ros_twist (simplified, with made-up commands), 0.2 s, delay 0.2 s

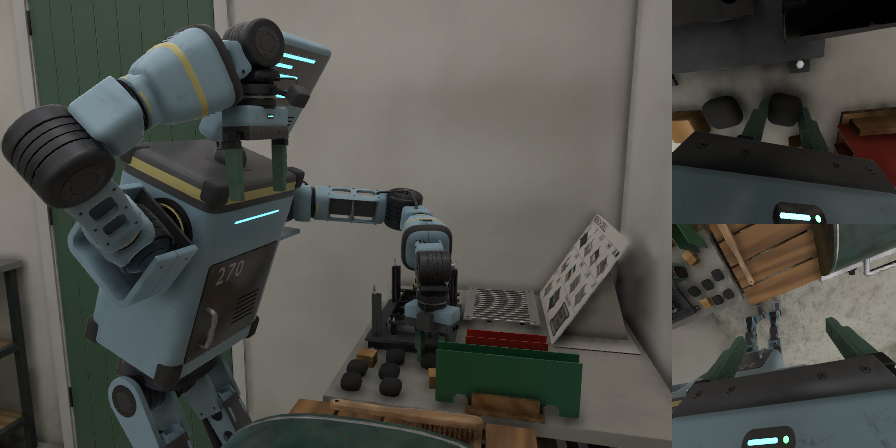R 325 -266 442, 0 0 -100, 0 -100 0, 110. L 492 144 24, 0 0 -100, 98 -19 0, 41. Base. Camera 772 -968 532, -41 90 -18, 91 41 -2

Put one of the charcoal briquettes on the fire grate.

right_twist: {linear: {x: 0.000, y: 0.000, z: 0.000}, angular: {x: 0.00, y: 0.00, z: 0.00}}
right_gripper: {position: 0.110}
left_twist: {linear: {x: -0.002, y: 0.011, z: 0.172}, angular: {x: 0.00, y: 0.00, z: 0.02}}
left_gripper: {position: 0.039}
cmd_vel: {linear: {x: 0.000, y: 0.000}, angular: {z: 0.00}}
